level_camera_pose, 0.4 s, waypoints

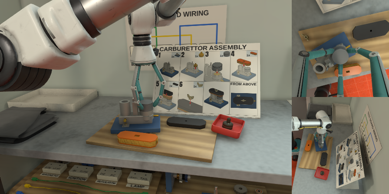R -16 272 769, 0 100 0, 46 0 -89, 43, tips 0 -27 199, 24 14 199, -24 14 199. Base. Camera 370, -2 31 95, 100 6 0
R496568442500600500546500411043t500500500i500500500m500500500 B500500500

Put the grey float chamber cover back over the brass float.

R496568442500600500546500411049t500496499i503501500m497502500
